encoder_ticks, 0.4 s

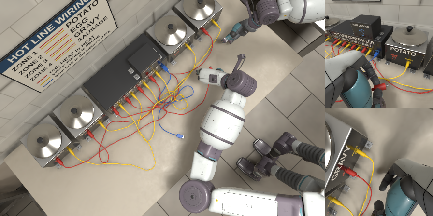R joints 83 52 -79 101 -99 57 -37, 732 -126 87, 21 87 -45, 5 -46 -88, 14, tips 24 34 133, 26 83 135, 9 54 93. L joints 74 38 -67 120 -149 94 -63, 671 49 135, 14 -39 -91, -76 -63 15, 1, tips 25 -42 132, 27 -71 135, 9 -56 79. Torso joints 501. Base. Camera 571 450 1260, 13 -12 -98, -73 -68 -2
2998,2636,1147,3193,922,2695,1626,14,24,34,133,26,83,135,9,54,93,2895,2486,1281,3408,353,3117,1329,1,25,-42,132,27,-71,135,9,-56,79,501,0,0,2048

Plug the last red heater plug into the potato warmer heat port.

2997,2636,1147,3192,922,2695,1626,14,24,34,133,26,83,135,9,54,92,2977,2421,1213,3265,431,3186,1586,0,27,-60,123,30,-54,126,9,-56,78,502,0,0,2048
